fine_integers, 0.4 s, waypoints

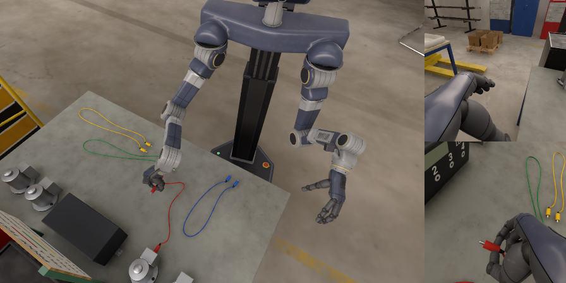R 555 -297 893, 30 17 -94, -25 -94 -25, 1, tips 17 35 105, 19 57 107, 6 45 63, -10 43 56, -22 42 51. L 507 281 1038, 37 -52 -77, -89 -43 -14, 96, tips 15 12 123, 21 -106 124, 4 -106 125, -13 -107 122, -28 -104 102. Base. Camera 891 30 1838, -55 -15 -82, -28 96 1
55533,-29675,89271,-28628,4194,-4054,92,1723,3475,10528,1854,5675,10732,613,4458,6296,-1009,4329,5563,-2194,4173,5116,50747,28130,103752,22857,-15219,9283,9600,1502,1197,12309,2111,-10564,12424,397,-10617,12530,-1256,-10692,12154,-2815,-10436,10223,0,0,0

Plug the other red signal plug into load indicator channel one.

55971,-30208,88833,-28592,4220,-3959,0,2041,5216,9594,2252,3994,9656,614,4467,6299,-1023,4360,5542,-2154,4172,5116,51245,27492,103670,22896,-15250,9184,9600,1501,1195,12310,2112,-10562,12425,397,-10616,12531,-1257,-10692,12153,-2815,-10435,10223,7119,-5516,-38
